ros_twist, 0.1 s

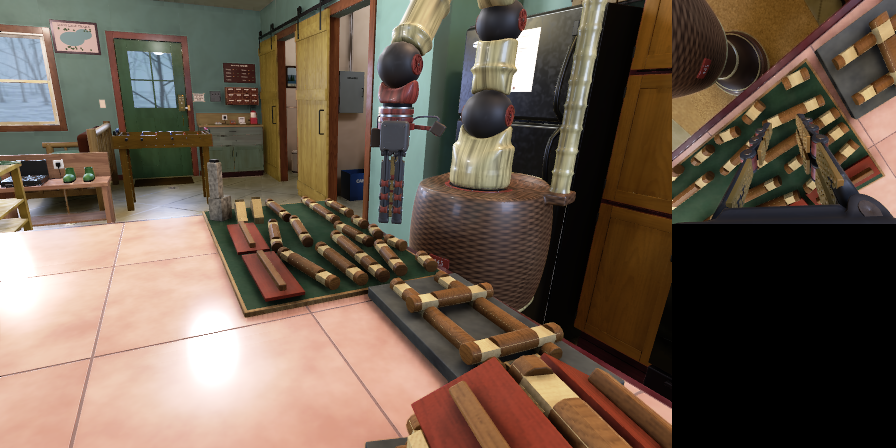R 450 29 115, 1 1 -100, 82 57 1, 39. Camera 1075 524 331, -66 -69 -30, -73 68 1

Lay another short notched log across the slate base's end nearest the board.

twist: {linear: {x: -0.104, y: -0.214, z: 0.000}, angular: {x: 0.00, y: 0.01, z: -0.56}}
gripper: {position: 0.039}
